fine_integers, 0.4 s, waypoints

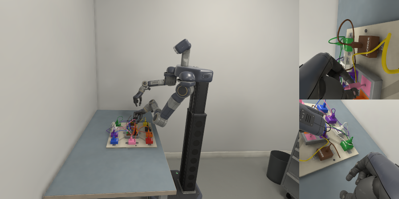R 364 -368 965, -8 12 -99, 82 57 0, 11, tips 15 29 124, 15 66 125, 6 43 74, -10 40 66, -22 39 60. L 394 -126 874, 32 53 -79, -86 51 -1, 1, tips 16 -35 125, 16 -57 125, 7 -45 63, -10 -43 56, -22 -42 51. Base. Camera 443 1238 1485, -12 -96 -27, -99 11 5
36388,-36826,96464,-13910,-26772,-1038,1116,1460,2851,12414,1512,6603,12538,615,4332,7397,-1022,4044,6630,-2179,3892,5955,39420,-12570,87360,-12610,21888,4185,137,1620,-3468,12453,1591,-5713,12531,667,-4497,6335,-1027,-4334,5608,-2174,-4172,5132,0,0,0

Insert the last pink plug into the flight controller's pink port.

36383,-36860,96450,-13909,-26773,-1042,1118,1473,2840,12417,1507,6616,12539,652,4341,7419,-1028,4061,6597,-2151,3885,5955,39331,-12511,86403,-12610,21890,4191,0,1706,-4238,12237,1706,-4898,12251,664,-4498,6349,-1037,-4345,5572,-2127,-4169,5165,-2,-14,-3
